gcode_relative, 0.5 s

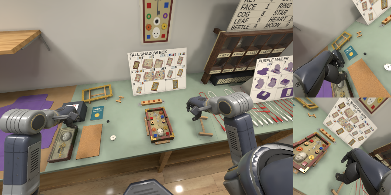R 395 -288 144, 0 0 -100, 100 7 0, 24, tips 15 19 124, 15 74 125, 7 43 74, -10 40 66, -21 39 59. L 439 269 140, 0 0 -100, -100 2 0, 10, tips 15 -29 125, 15 -64 125, 7 -44 74, -10 -40 66, -21 -39 60. Base. Camera 111 -13 619, 67 -11 -73, -17 -99 0

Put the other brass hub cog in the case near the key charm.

T1 G91 G1 X-36.3 Y-107.8 Z-1.0 A0.3 B-0.1 C-10.3 S24.1
T2 G91 G1 X74.9 Y50.6 Z-9.7 A0.0 B-0.1 C20.3 S10.0
T2 M100 (thumb) -0.1 1.1 0.0
M100 (base) 0.0 0.3 0.0
